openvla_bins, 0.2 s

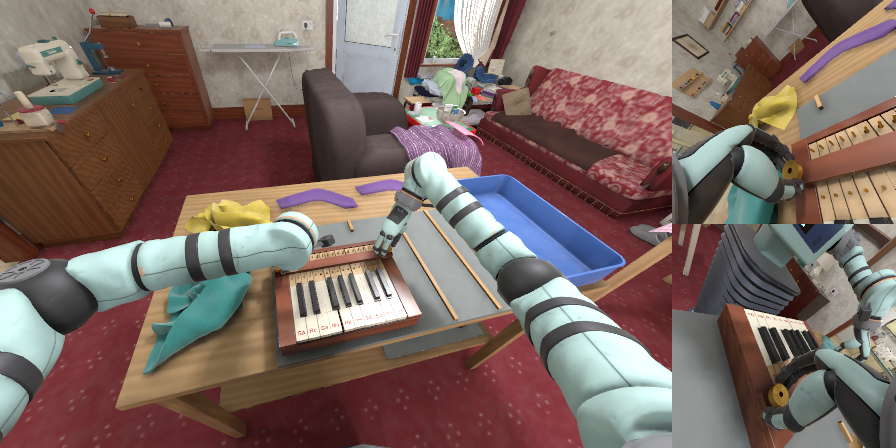R 132 61 608, -4 72 69, -74 44 -50, 32, tips 13 17 104, 20 62 106, 6 62 105. L -131 96 554, -4 73 69, 65 54 -54, 21, tips 13 -22 105, 20 -56 106, 5 -55 105. Base. Head -12 33. Camera 546, 4 -72 -69

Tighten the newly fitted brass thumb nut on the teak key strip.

128 128 128 128 128 128 102 128 128 128 128 128 128 128 128 128 128 129 128 126 167 163 8 130 112 123 127 136 126 127 135 126 128 128 128 128 128
